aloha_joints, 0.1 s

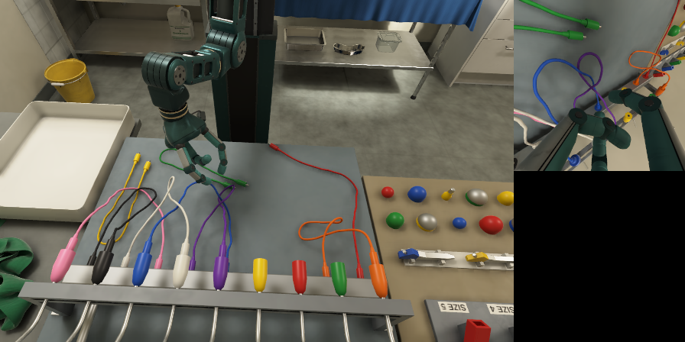R joints 21 5 109 3 -112 -70, 454 -39 985, 47 51 -72, 45 57 69, 35, tips 0 29 106, 21 12 152, -21 12 153. Torso joints 824. Base. Camera 860 67 1526, -61 0 -79, -3 100 3
[0.369, 0.096, 1.909, 0.049, -1.948, -1.216, 0.24, 0.000, 0.029, 0.106, 0.021, 0.012, 0.152, -0.021, 0.012, 0.153, 0.824, 0.000, 0.000, 0.000]

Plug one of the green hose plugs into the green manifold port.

[0.351, 0.055, 1.865, -0.025, -1.907, -1.461, 0.23, 0.000, 0.029, 0.106, 0.021, 0.012, 0.152, -0.021, 0.012, 0.153, 0.824, 0.000, 0.000, 0.000]
